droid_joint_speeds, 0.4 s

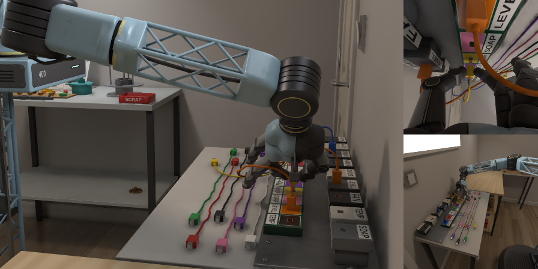R joints 59 90 75 67 139 -74 -2, 807 -201 69, 1 67 -74, -100 3 1, 13, tips 0 -20 176, 30 96 176, 0 16 178, -30 95 176. Torso joints 597. Base. Camera 799 -1277 394, -17 96 -22, 98 17 0

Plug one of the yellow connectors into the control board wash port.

[0.00, 0.01, -0.01, -0.01, -0.01, 0.01, -0.01, 1.00, 0.000, 0.000, 0.000, 0.000, 0.000, 0.000, 0.000, 0.000, 0.000, 0.000, 0.000, 0.000, 0.000, 0.000, 0.000, 0.000]
